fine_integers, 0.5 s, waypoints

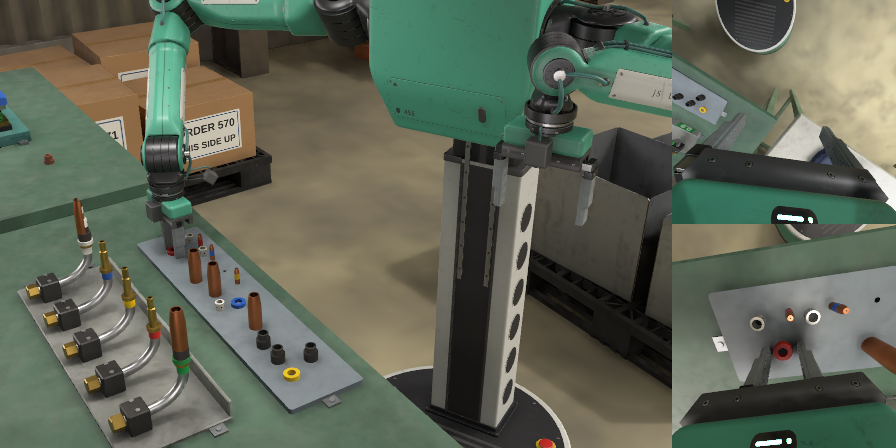R 373 -488 13, 0 0 -100, 38 92 0, 38. L 426 281 331, 0 0 -100, 0 100 0, 110. Base. Camera 1501 606 884, -75 -47 -47, -52 85 -1
37277,-48811,1265,6123,30791,72,3844,42570,28080,33116,22,-31400,-23,11000,0,0,0

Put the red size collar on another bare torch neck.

37318,-48831,1820,6116,30754,-38,44,42592,28070,33112,22,-31395,-18,11000,-2,6,4
